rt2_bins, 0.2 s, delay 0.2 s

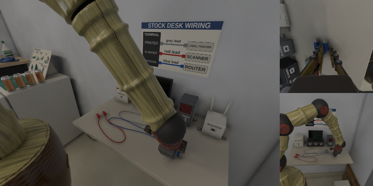R 603 -244 28, 42 24 -87, -76 -44 -49, 20. Base. Camera 312 -476 483, 43 77 -47, 87 -49 1

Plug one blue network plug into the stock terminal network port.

0 128 128 128 128 128 128 217 128 128 128
